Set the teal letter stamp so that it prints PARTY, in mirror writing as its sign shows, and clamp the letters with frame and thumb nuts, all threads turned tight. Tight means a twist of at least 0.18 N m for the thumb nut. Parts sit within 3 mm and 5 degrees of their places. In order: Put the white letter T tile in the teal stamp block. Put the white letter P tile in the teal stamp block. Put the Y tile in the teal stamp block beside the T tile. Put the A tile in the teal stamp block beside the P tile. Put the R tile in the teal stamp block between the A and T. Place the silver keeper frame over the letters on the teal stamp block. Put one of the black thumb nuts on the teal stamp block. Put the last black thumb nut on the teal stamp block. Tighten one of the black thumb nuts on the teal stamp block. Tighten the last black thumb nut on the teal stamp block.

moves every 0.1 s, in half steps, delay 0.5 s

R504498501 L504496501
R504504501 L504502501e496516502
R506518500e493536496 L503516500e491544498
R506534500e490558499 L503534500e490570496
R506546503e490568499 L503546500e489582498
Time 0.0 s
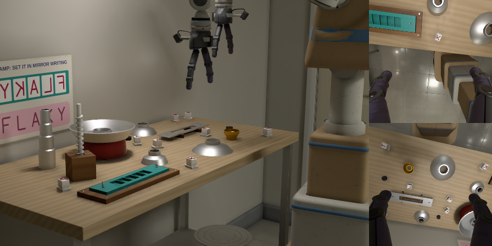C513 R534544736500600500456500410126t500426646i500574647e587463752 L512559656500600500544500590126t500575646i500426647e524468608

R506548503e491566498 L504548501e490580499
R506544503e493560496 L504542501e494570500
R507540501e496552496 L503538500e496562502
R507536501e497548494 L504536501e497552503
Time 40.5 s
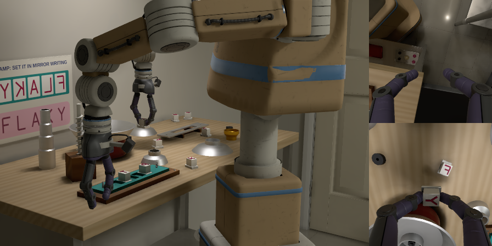C513 R469599718499600501591501458021t500482646i500520646e511512745 L455606538500600500464500407041t500529646i500472646e496513512

R480482374499404499500e374456413
R474484379499406499500e386446397
R474492379500406500500e398456389
R476500378499406499500e413474378
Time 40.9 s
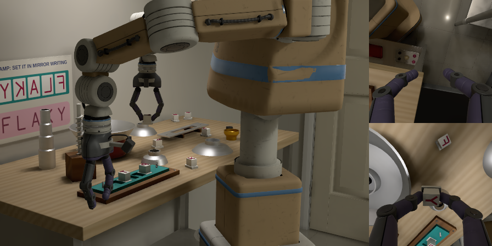C513 R469593693499600500597501526021t500482646i500520646e495509739 L455606538500600500464500407041t500529646i500472646e496513512

R480510379499406499500
R483516379497406500500
R486522376497406500500
R488528379497406500500
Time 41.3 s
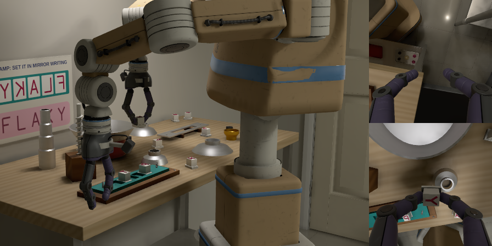C513 R464591671499600500564500576021t500482646i500520646e470500718 L455606538500600500465500407041t500529646i500472646e496513512

R490536380499404501500
R490538386499408501500
R491538400499418501500
R493540415497426500500
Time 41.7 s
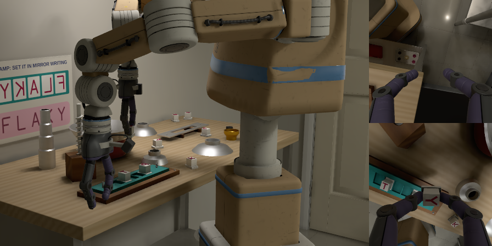C513 R459595646501600500502500600021t500482646i500520646e457500692 L455606538500600500464500407041t500529646i500472646e496513512

R494540444497446500500
R497542465499464501500
R499538486499482501500
R503530497
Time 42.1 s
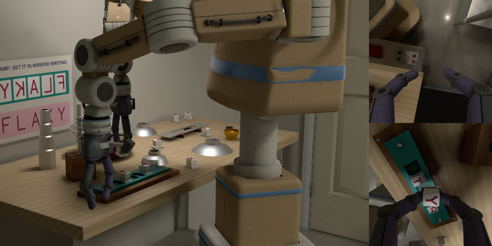C513 R457603622501600501440500580021t500482646i500520646e455505667 L455607538500600500464500407041t500529646i500472646e496513512

R503516503
R500502503499500501500
hold
hold
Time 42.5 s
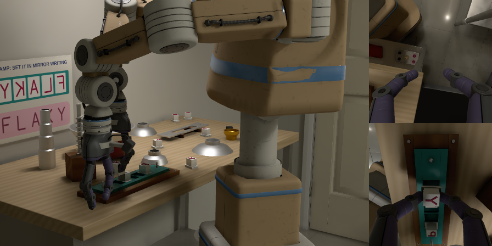C513 R456612613501600501419500559021t500482646i500520646e456511657 L455607537500600500464500407041t500529646i500472646e496513511

hold
hold
R503498503
hold
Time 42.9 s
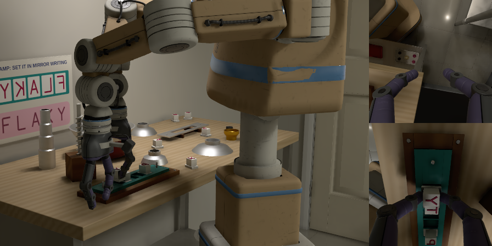C513 R456614613501600500419501559021t500482646i500520646e456513657 L455607538500600500464500407041t500529646i500472646e496513511

R503498503
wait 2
R501498501
R501500501
R500504500500500503500
R500504500
R501504501
R503506503
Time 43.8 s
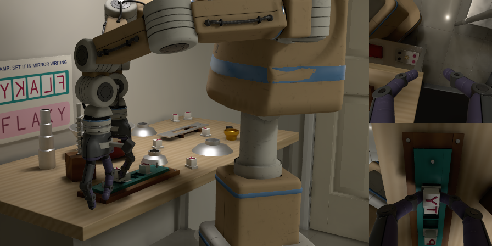C513 R456615613501600500419501559021t500482646i500520646e456513657 L455607538500600500464500407041t500529646i500472646e496513511

R504508501
R503508500
R501506501
R501504501
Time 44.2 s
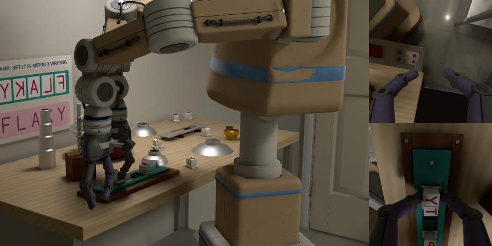C513 R456616613499600500419500559021t500482646i500520646e456513657 L455607538500600500464500407041t500529646i500472646e496513511

R501500501
hold
hold
Rt500508498i500489497
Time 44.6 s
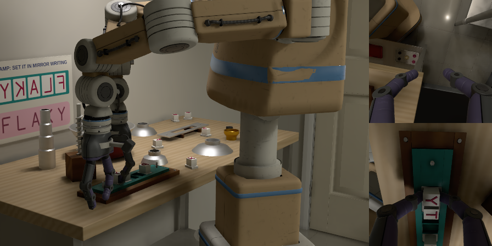C513 R456618613499600500419500559021t500482646i500520646e457515656 L455607538500600500464500407041t500529646i500472646e496513511

Rt500502499i500497499
Rt500499500i500501500
Rt500497500i500503500
Rt500494500i500505500
Rt500492500i500506500
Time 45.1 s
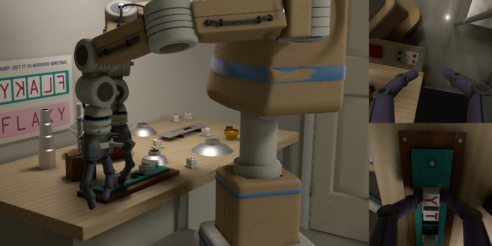C513 R456618613499600500419500559021t500482646i500520646e457515656 L455607538500600500464500407041t500529646i500472646e496513511

Rt500495500i500503500
hold
R501492501t500498500i500501500
R501476501
R502458504500504500500
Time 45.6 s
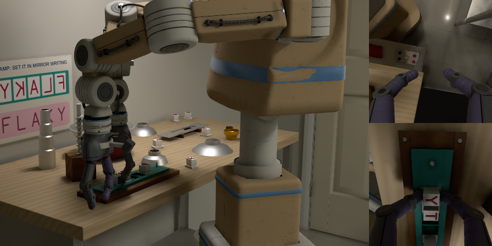C513 R456618613499600500419500559032t500476646i500525647e457515656 L455607538500600500464500407041t500529646i500472646e496513511

R505448513500514500500i500501500
R506450527500526500500
R507462552499538499500
R507476579499548499500
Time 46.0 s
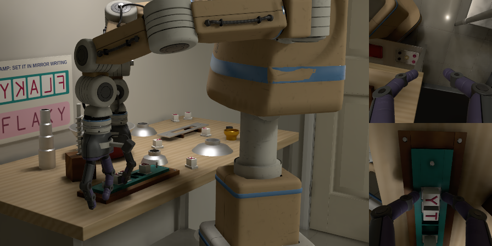C513 R456617613499600500419500559038t500472646i500527647e457514656 L455607538500600500464500407041t500529646i500472646e496513511

R509486606501560499500
R510488623501568499500
R511490618501566499500
R512492606501560499500
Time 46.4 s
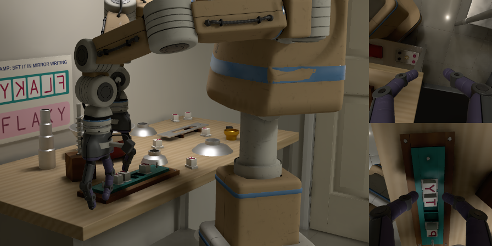C513 R456608617499600500428500569039t500472646i500527647e455508664 L455607537500600500464500407041t500529646i500472646e496513511

R511500583500550500500
R509512559500538500500
R504522534501526499500e508508524
R502522515501518499500e502508504
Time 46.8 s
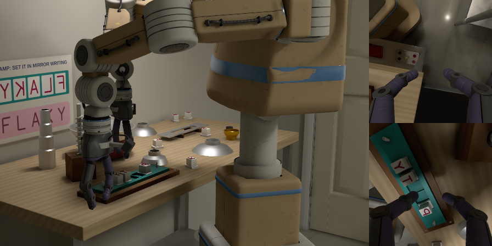C513 R458605639500600499464501593039t500472646i500527647e456508688 L455607538500600500464500407041t500529646i500472646e496513511

R503512503e500512497
Re500510497
hold
hold
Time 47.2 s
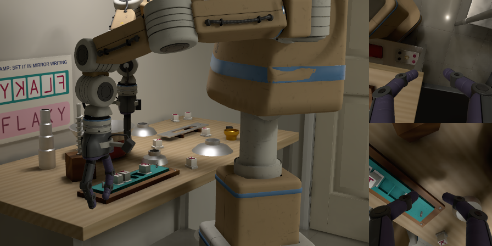C513 R459607655500600499497501600039t500472646i500527647e460509701 L455606538500600500464500407041t500529646i500472646e496513512

hold
hold
R501498499
R503498497
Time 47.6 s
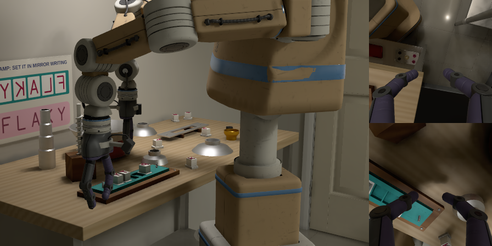C513 R459609656500600499503501600039t500472646i500527647e460511702 L455606538500600500464500407041t500529646i500472646e496513512

R503496497
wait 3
B498499501
B494496502
B487491504
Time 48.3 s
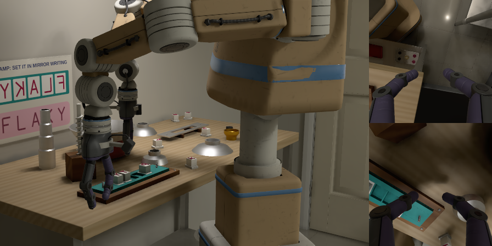C513 R459609656500600499502501600039t500472646i500527647e460511701 L455606538500600500464500407041t500529646i500472646e496513512

B479485505
B473481507
B467477509
B461473511
B456469512
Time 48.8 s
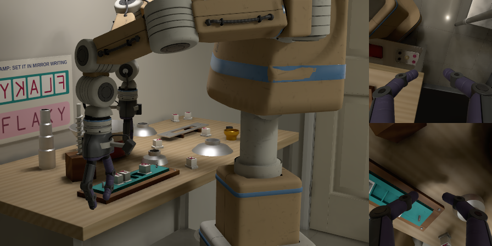C513 R460609657501600499502500600039t500472646i500527647e461511703 L456607538500600500465500406041t500529646i500472646e498513514

B453466513
B448463514
B445461515
B443460516
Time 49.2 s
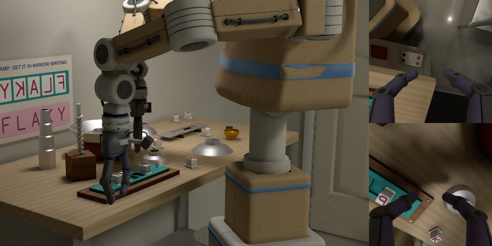C513 R470609668500600499499501600039t500472646i500527647e469511714 L470607550500600500467500405041t500529646i500472646e511513525

B443459516
B441458516
B442459516
B444460515
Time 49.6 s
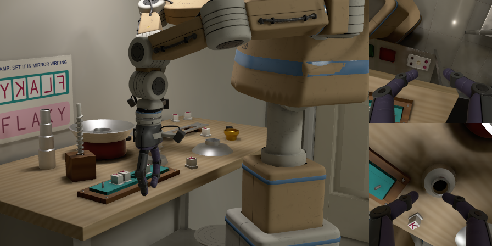C513 R485609685500600499495501600039t500472646i500527647e481511731 L489607567500600500471500404041t500529646i500472646e531513544

B445461515
B447463514
B452466513
B457469512
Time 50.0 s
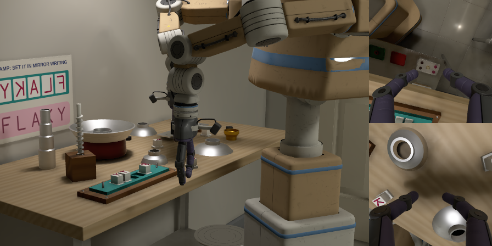C513 R498609703500600499491501600039t500472646i500527647e495511750 L507606585500600500475500403041t500529646i500472646e553513566

B461472511
B466476509
B472480508
B480486506
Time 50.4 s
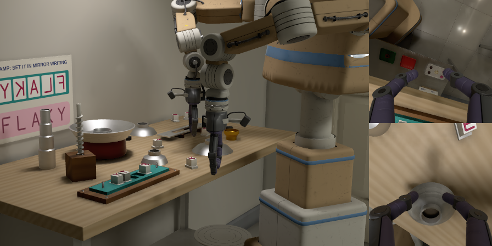C513 R512609722500600499487501599039t500472646i500527647e506511769 L526606605500600500479500402041t500529646i500472646e572513587

B486490504
B493495502
hold
hold
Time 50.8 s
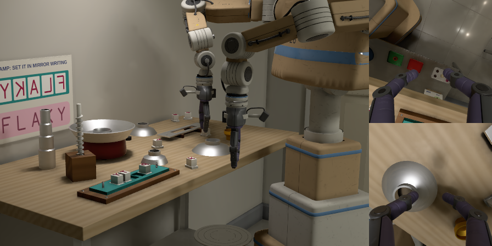C513 R521609737500600499484501599039t500472646i500527647e513511781 L539606620500600500483500402041t500529646i500472646e584513602

hold
hold
R504496504500502500500
R499496518500508500500
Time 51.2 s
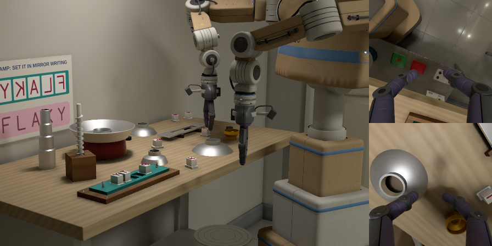C513 R523609740501600499483501599039t500472646i500527647e514511784 L542607623500600500484500401041t500529646i500472646e587513606

R496496537500518500500
R493496564500530500500
R489496587500540500500
R487496607500550500500
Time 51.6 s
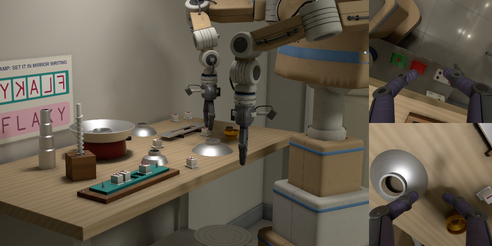C513 R523609740501600499483501599039t500472646i500527647e514511785 L542606623500600500484500401041t500529646i500472646e587513606

R483496620501556501500
R483494625501558501500
R482494627501560501500
R482494627500560500500
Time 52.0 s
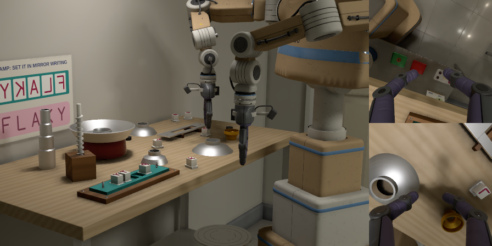C513 R521609750501600499499501600039t500472646i500527647e518511798 L542607623500600500483500401041t500529646i500472646e587513605

R483494623500558500500
R483494623503558500500
R482494627503560500500
R482494627501560501500
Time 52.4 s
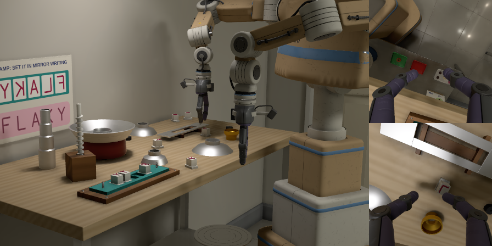C513 R517609775500600499539501592039t500472646i500527647e534511822 L542606623500600500483500401041t500529646i500472646e587513605

R483496625501560501500
R483494625503560500500e524508509
R483494625503558500500
R483496617501556501500
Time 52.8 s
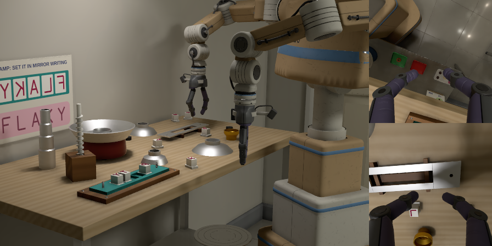C513 R513608801500600499574501567039t500472646i500527647e549512834 L542606623500600500483500401041t500529646i500472646e587513605

R484500610503552503500
R487506588503544500500
R489514571503536500500
R492518541504524501500
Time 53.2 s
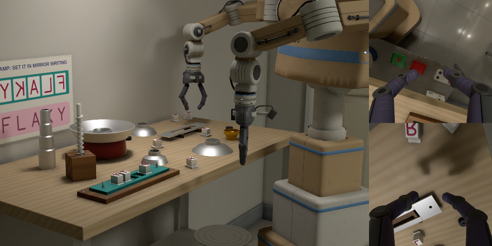C513 R509608828500600499595500530039t500472646i500527647e556513838 L542607623500600500483500401041t500529646i500472646e587513605

R497518521503516503500
R502510507501508501500
hold
hold
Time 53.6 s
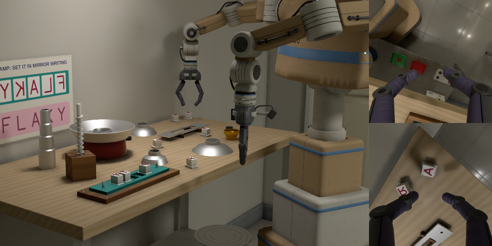C513 R506609850500600499600500494039t500472646i500527647e551513835 L542606623500600500483500401041t500529646i500472646e587513605

hold
R501506496500502500500
R501520496
R503530497501502499500
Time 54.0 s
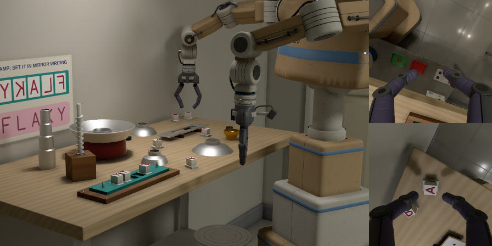C513 R505613854499600500599500484039t500472646i500527647e548513833 L542606623500600500483500401041t500529646i500472646e587513605

R503532497t500506500i500495500
R504526498
R503518500t500506500i500495500
Rt500506500i500495500
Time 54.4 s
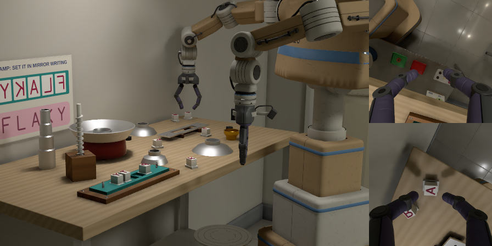C513 R505615854500600500599500483039t500472646i500527647e547514833 L542606623500600500483500401041t500529646i500472646e587513605

R504498498t500506500i500495500
Rt500506500i500495500
Rt500502499i500497499
Rt500505498i500491497
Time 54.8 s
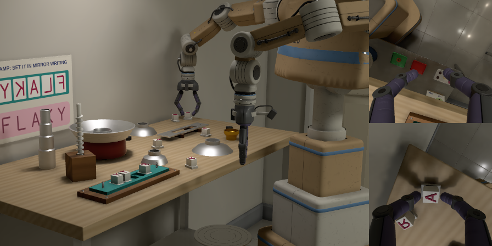C513 R505622854500600500598500483029t500478646i500523647e544516830 L542606623500600500483500401041t500529646i500472646e587513605

Rt500509496i500485494
R503494497t500511496i500484494
R503480497500502500500t500511496
R502464491
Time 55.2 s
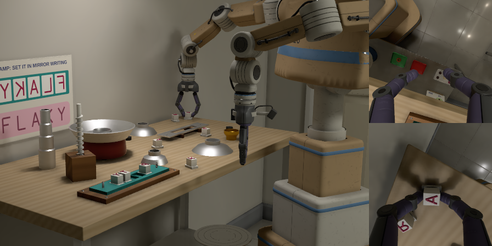C513 R505622854500600500598500483023t500482647i500521647e544516830 L542606623500600500483500401041t500529646i500472646e587513605

R503458470499504501500
R505460447500508500500i500484495
R505468418500510500500
R505474394500512500500
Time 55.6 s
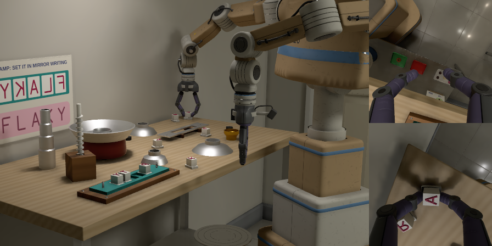C513 R505621854500600500598500482021t500482646i500520646e545516831 L542606623500600500483500401041t500529646i500472646e587513605

R505478378500514500500
R505480372499516499500
R505482369499514499500
R506484371499514499500
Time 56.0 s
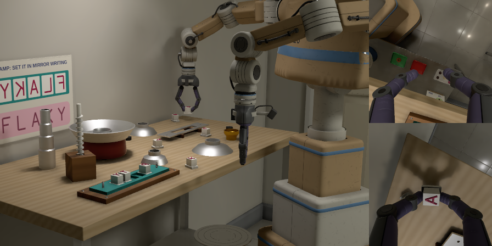C513 R505613843500600500597500477021t500482646i500519646e551513835 L542606623500600500483500401041t500529646i500472646e587513605

R506484371499514499500
R505484372497516500500
R505484369497516500500
R506482368499516499500
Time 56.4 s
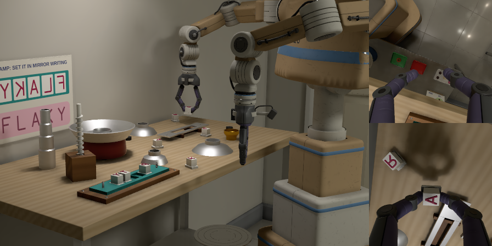C513 R505610818499600501594501467021t500482646i500519646e549512834 L542606623500600500483500401041t500529646i500472646e587513605

R506482368499516499500
R505482369500516500500
R505484372500516500500e433494401
R505484372499514499500e441490395
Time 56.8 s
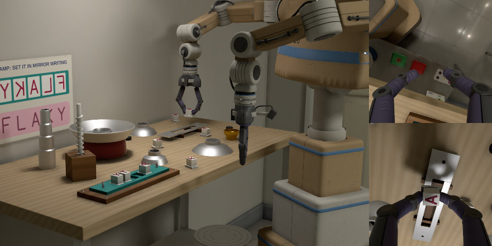C513 R506607791499600501590501457021t500482646i500519646e538512826 L542606623500600500483500401041t500529646i500472646e587513605

R505486378497514500500e451484393
R506490389499514501500
R505496408500512500500
R503504425500508500500
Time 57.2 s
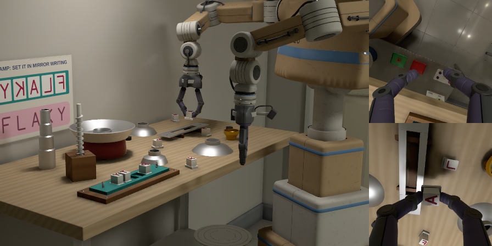C513 R507604760500600501584501446021t500482646i500519646e523512808 L542606623500600500483500401041t500529646i500472646e587513605

R503514452499506501500
R503518476499504501500
R504512493
hold
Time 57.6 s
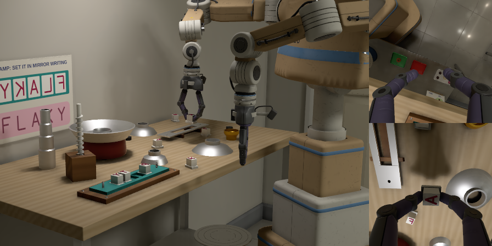C513 R507603740500600501580501440021t500482646i500519646e515510787 L542607623500600500484500401041t500529646i500472646e587513605

hold
hold
hold
hold
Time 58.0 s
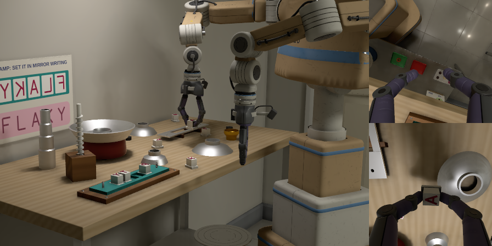C513 R507606733499600501578501437021t500482646i500519646e514513780 L542606623500600500483500401041t500529646i500472646e587513605

R501496501
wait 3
B501501501
B506502503
B512505506
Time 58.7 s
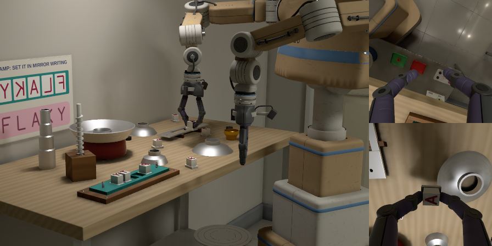C513 R507606733499600500578501437021t500482646i500519646e514513780 L542606623500600500483500401041t500529646i500472646e587513605

B519509509
B525512512
B530514514
B534516516
B538518518
